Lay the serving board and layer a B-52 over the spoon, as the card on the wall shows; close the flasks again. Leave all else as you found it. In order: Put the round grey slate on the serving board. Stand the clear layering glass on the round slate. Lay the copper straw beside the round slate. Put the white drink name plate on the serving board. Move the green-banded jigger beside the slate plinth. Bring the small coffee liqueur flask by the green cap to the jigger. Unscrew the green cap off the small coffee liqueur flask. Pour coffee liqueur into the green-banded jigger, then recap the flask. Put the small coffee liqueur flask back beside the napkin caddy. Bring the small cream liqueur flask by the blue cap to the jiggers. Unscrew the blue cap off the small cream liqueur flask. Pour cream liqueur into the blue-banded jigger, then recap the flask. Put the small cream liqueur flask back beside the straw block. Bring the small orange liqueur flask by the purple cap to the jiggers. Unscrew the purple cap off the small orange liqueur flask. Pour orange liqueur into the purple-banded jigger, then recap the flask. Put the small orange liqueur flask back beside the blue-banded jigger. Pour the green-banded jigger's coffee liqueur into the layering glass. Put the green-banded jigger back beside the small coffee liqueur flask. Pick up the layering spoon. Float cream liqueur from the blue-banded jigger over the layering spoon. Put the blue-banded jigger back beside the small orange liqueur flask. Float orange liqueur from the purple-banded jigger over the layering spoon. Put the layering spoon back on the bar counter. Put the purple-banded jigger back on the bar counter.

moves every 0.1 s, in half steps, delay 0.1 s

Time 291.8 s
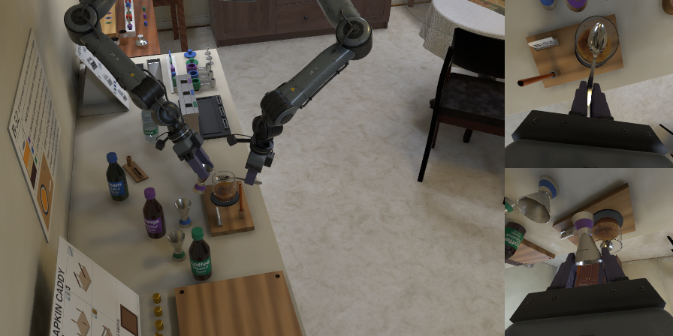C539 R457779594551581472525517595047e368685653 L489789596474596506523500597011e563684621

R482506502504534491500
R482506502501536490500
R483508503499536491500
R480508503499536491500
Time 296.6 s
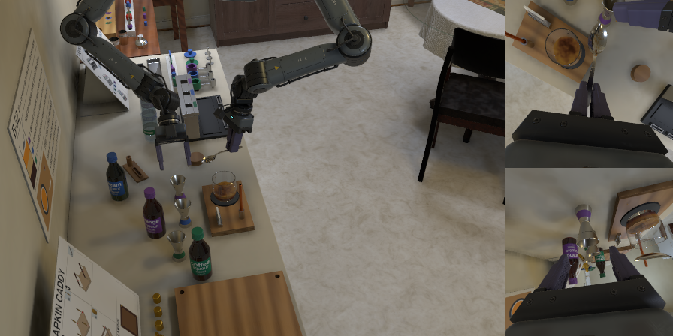C539 R431783608514567427598500519074e355702684 L474780625477596483442500581011e564696630

L494516539501464502500
L495518538500464500500
L498520539500464500500
L498522539498464501500
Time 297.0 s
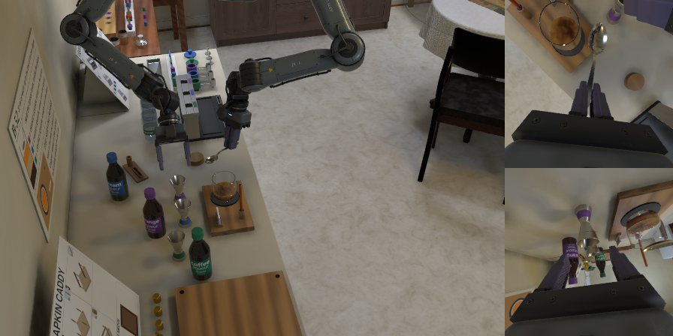C539 R432783608514567427598500519074e355702684 L473783634482596477421500562011e560703635

L498524539498464501500
L499526540498464501500
L501526539500464500500
L504526540500464500500
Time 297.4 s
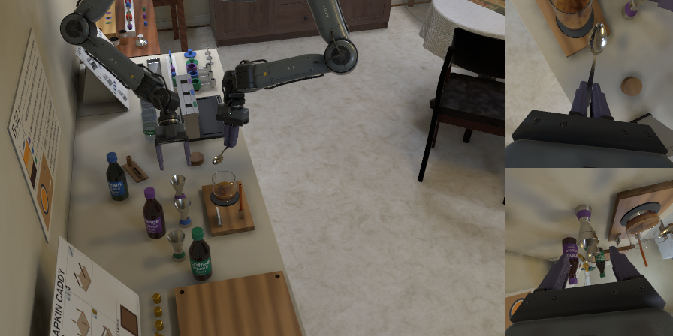C539 R431783608514567427598500519074e355702684 L473789643489596473407500537011e557711643

L505528542498464501500
L504530545497464499500
L504530545500464500500
L502530546500464500500
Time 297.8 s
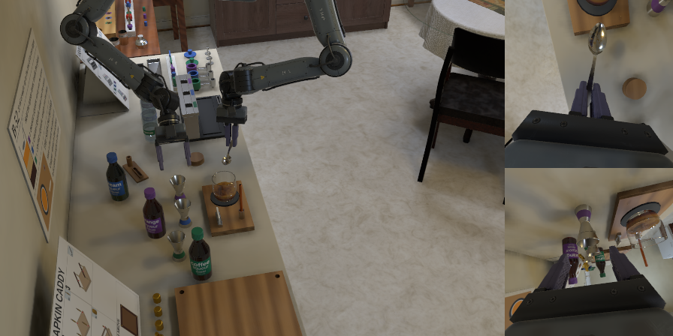C539 R432783608514567427598500519074e355702684 L473795652497595470400500510011e554717650

L507530545498464501500
L507532550498464501500
L506532548500466500500
L505536542500472500500
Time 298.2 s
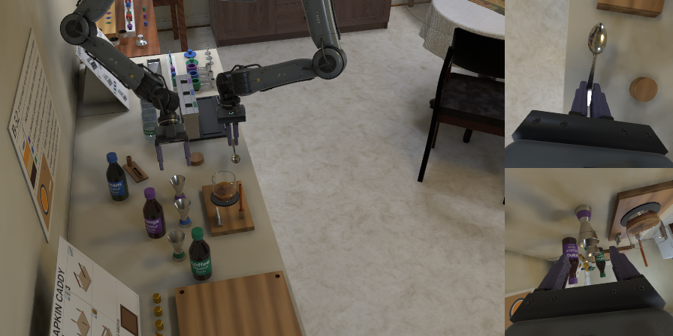C539 R432783608514567427598500519074e355702684 L475802662505595470402500482011e550720655

L503540528499480498500
L501534513500490500500
L500524504
hold
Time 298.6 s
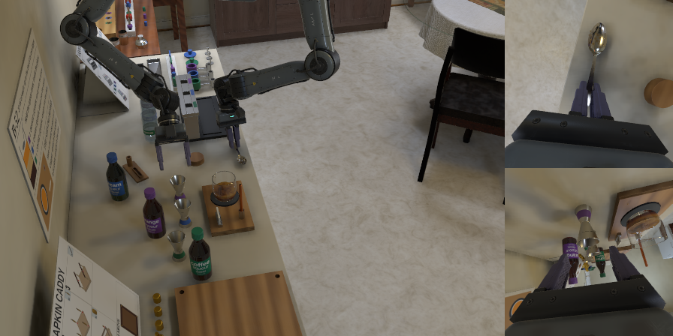C539 R431783608514567427598500519074e355702684 L475810668510595470405500469011e546722656

hold
L500500500
hold
L500500500500500500529
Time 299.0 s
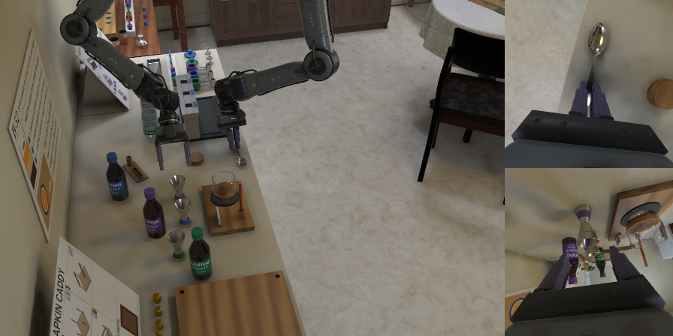C539 R432783608514567427598500519074e355702684 L475811668509595470405500469011e546722656

hold
hold
hold
hold
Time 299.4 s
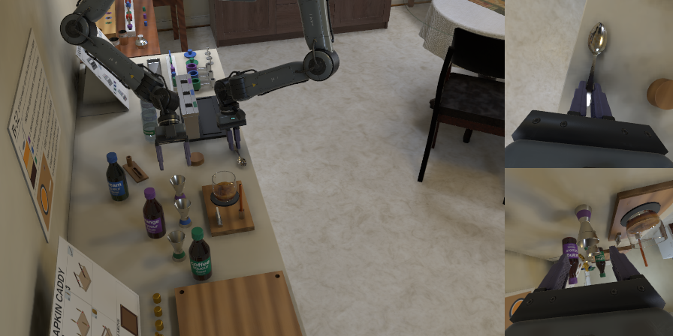C539 R431783608514567427598500519074e355702684 L475811668509595471405500469028e546722656

hold
hold
hold
R506486506496500500500 L500490500
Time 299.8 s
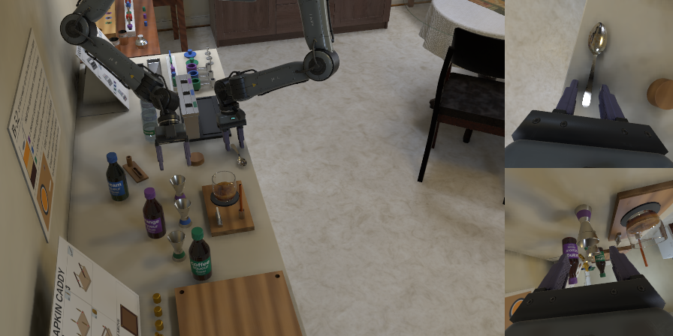C539 R431783608514567427598500519074e355702684 L475811668509595471405500469040e546722656

R512470509490498504500 L499474503
R515446509482494509500 L499454506
R513426506475490513500e499494491 L498438504500500500540
R508436509480492513500e498494492 L499430498498498501540
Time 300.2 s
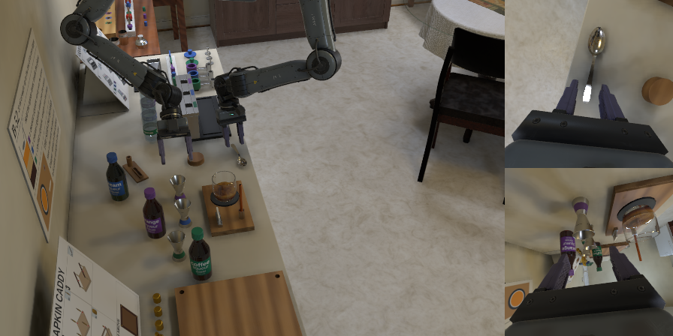C539 R434774609514560421597506522074e355702684 L475803668509595471405500470040e551722660

R502458508486494508520e498498497 L498426492497496502540
R500480504493498504500 L497426480491494505540
R498494501 L496432470488490507532
R500498500498500501500 L497450469490492506500
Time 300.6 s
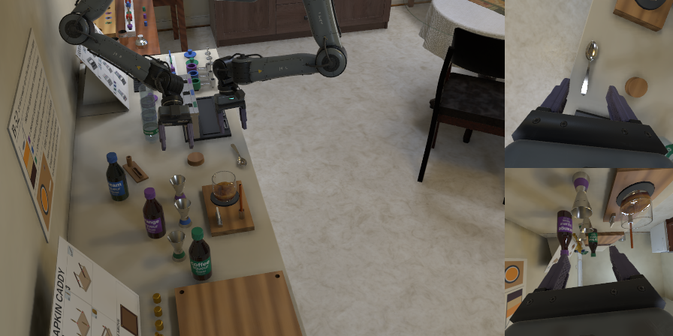C539 R435766611514554417596514525074e354701684 L474787666507594467406495466083e556722663

R500500500 L498470482494496506500
L498486492
hold
hold
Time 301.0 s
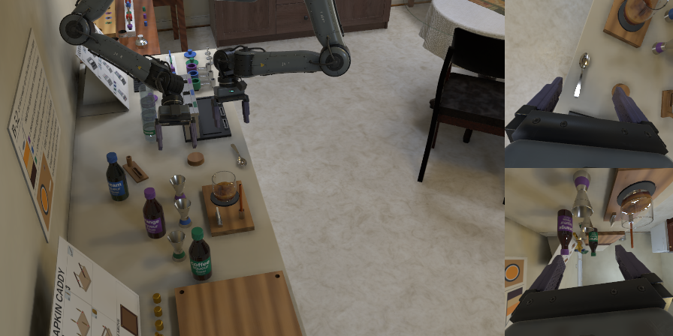C539 R435766611514553416596514525094e355702684 L474781662505593464407491464093e557721662

hold
hold
hold
hold
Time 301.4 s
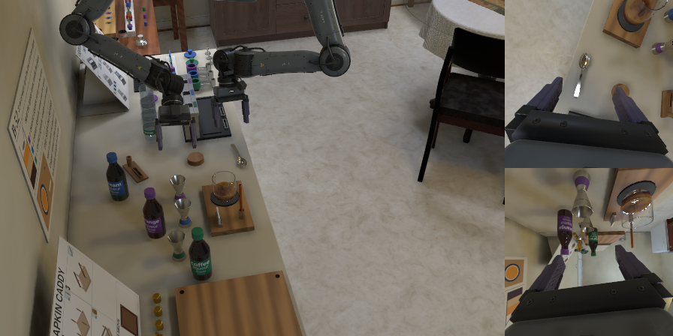C539 R435766611514553416596514525094e355702684 L474781662505593464407491464093e557721662

hold
hold
hold
hold
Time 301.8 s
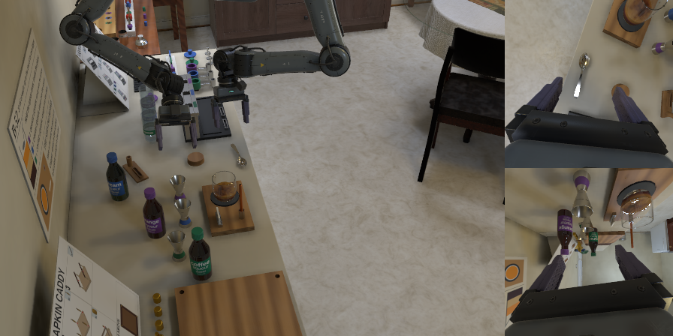C539 R435766611514553416596514525094e355702684 L474781662505593464407491464093e557721662

hold
hold
hold
hold
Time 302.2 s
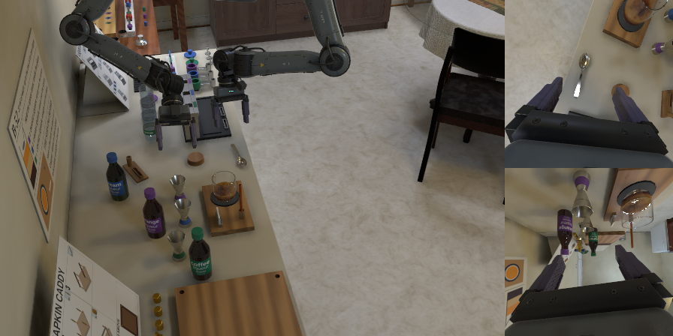C539 R435766611514553416596514525094e355702684 L474781662505593464407491464093e557721662

hold
hold
hold
hold
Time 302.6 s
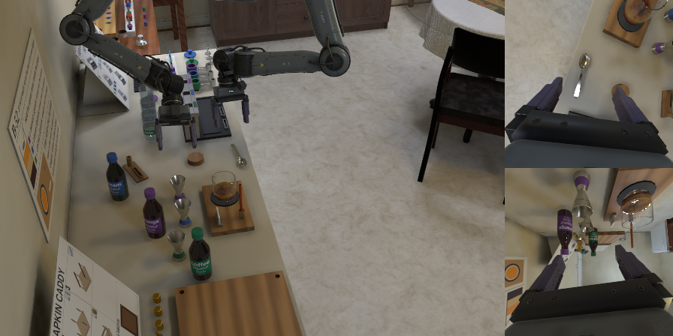C539 R435766611514553416596514525094e355702684 L474781662505593464407491464093e557721662

done
